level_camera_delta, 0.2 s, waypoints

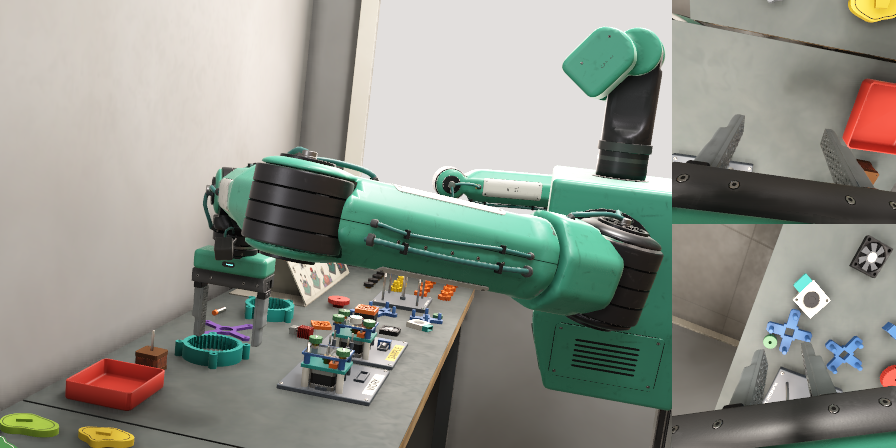R 272 378 1849, 0 100 0, -94 0 -33, 36. L -122 364 1192, -1 100 0, -97 -1 26, 80. Base. Camera 493, 2 15 99, 99 -10 0

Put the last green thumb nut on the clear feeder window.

R515530527500484500500 L500500500500500500500 B500500500
